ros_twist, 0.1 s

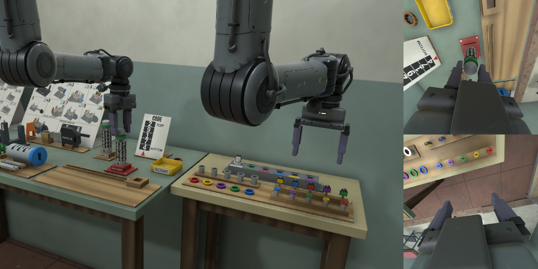R 394 -345 994, 0 0 -100, 0 -100 0, 94. L 419 286 948, 0 0 -100, -95 32 0, 38. Base. Camera -416 -399 1244, 87 40 -27, 43 -90 5

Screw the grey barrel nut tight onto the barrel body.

right_twist: {linear: {x: 0.000, y: 0.000, z: 0.000}, angular: {x: 0.00, y: 0.00, z: 0.00}}
right_gripper: {position: 0.094}
left_twist: {linear: {x: -0.001, y: -0.003, z: -0.001}, angular: {x: -0.01, y: 0.00, z: 2.18}}
left_gripper: {position: 0.038}
cmd_vel: {linear: {x: 0.000, y: 0.000}, angular: {z: 0.00}}
